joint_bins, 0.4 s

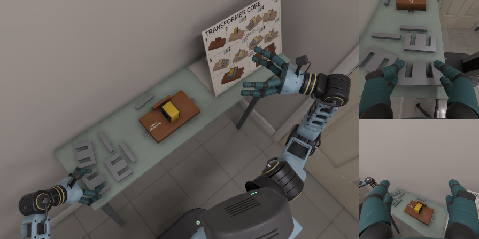R joints 12 54 64 132 -75 88 -83, 346 -341 416, 85 50 -15, 50 -86 -5, 112, tips 19 -66 131, 19 66 131, -19 66 131, -19 -66 131. L joints 44 60 -46 100 -74 73 -150, 475 181 44, 3 -68 -73, -100 -4 0, 55, tips 19 36 131, 19 -35 131, -19 -52 130, -19 52 130. Torso joints 593. Base. Camera 141 153 1075, 29 -32 -90, -64 -77 7

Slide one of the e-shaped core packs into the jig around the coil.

128 128 128 128 128 128 128 255 128 128 128 128 128 128 128 128 128 128 128 128 159 95 121 130 113 139 170 127 128 128 128 128 128 128 128 128 128 128 128 128 128 128 128 128
